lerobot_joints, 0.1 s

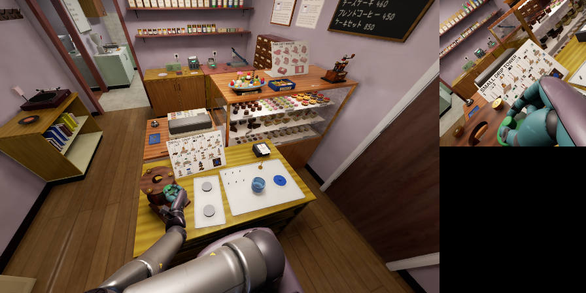R joints -95 62 -38 128 73 -47 92, 441 250 336, 81 51 -28, 54 -84 2, 6, tips 17 32 124, 16 60 125, 7 45 62, -10 43 56, -22 42 51. Torso joints 909. Base. Camera 18 131 978, 68 -22 -70, -30 -95 0
{"j1.pos": -95.3, "j2.pos": 61.5, "j3.pos": -38.2, "j4.pos": 128.3, "j5.pos": 73.2, "j6.pos": -46.5, "j7.pos": 91.7, "grip.pos": 6, "thumb_x.pos": 16.6, "thumb_y.pos": 31.6, "thumb_z.pos": 123.9, "index_x.pos": 15.8, "index_y.pos": 59.6, "index_z.pos": 125.4, "middle_x.pos": 6.9, "middle_y.pos": 45.1, "middle_z.pos": 62.1, "ring_x.pos": -10.3, "ring_y.pos": 43.2, "ring_z.pos": 55.9, "little_x.pos": -21.9, "little_y.pos": 41.6, "little_z.pos": 51.0, "t1.pos": 908.8, "forward.pos": 0.0, "left.pos": 0.0, "turn_left.pos": 0.0}

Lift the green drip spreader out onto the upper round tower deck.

{"j1.pos": -93.0, "j2.pos": 61.4, "j3.pos": -40.3, "j4.pos": 123.9, "j5.pos": 72.6, "j6.pos": -44.3, "j7.pos": 88.0, "grip.pos": 0, "thumb_x.pos": 18.1, "thumb_y.pos": 42.4, "thumb_z.pos": 120.9, "index_x.pos": 17.5, "index_y.pos": 48.8, "index_z.pos": 122.1, "middle_x.pos": 6.8, "middle_y.pos": 44.7, "middle_z.pos": 62.3, "ring_x.pos": -10.6, "ring_y.pos": 42.7, "ring_z.pos": 55.5, "little_x.pos": -21.4, "little_y.pos": 41.2, "little_z.pos": 51.5, "t1.pos": 909.0, "forward.pos": 0.0, "left.pos": -0.2, "turn_left.pos": 0.0}
